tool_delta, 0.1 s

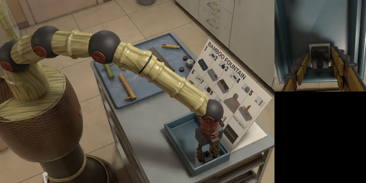R 157 1092 662, 0 100 0, 92 0 39, 48. Base. Camera 1135, -8 72 69, 99 12 0

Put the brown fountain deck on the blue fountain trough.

R500500490 B500500500
